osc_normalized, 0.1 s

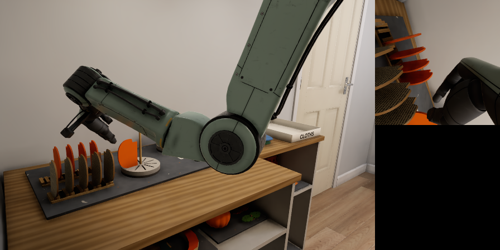R 646 119 154, 20 -61 -77, 98 18 12, 4, tips 20 39 149, 21 73 150, 8 52 89, -13 48 80. Base. Camera -109 386 386, 77 -59 -24, -60 -80 2

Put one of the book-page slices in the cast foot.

[-0.047, 0.079, 0.011, 0.049, 0.030, 0.143, 0.92, 0.000, 0.000, 0.000, 0.000, 0.000, 0.000, 0.000, 0.000, 0.000, 0.000, 0.000, 0.000, 0.000, 0.000, 0.000]
